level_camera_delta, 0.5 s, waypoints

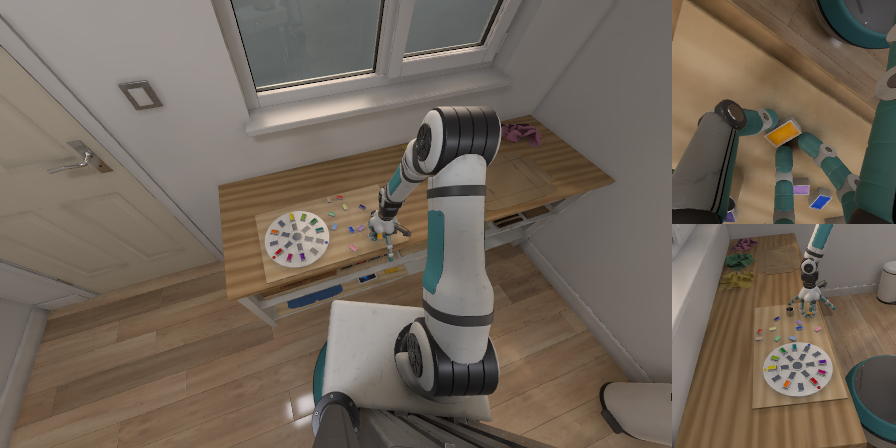R 182 861 494, 0 100 0, -100 0 5, 29, tips 0 -23 146, 113 -37 129, 13 18 147, -13 19 146, -113 -36 129. Camera 886, 0 84 54, 100 0 0

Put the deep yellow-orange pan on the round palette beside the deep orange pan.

R500500500500500500485t500509500i500500500m495493500r505494500l501500501
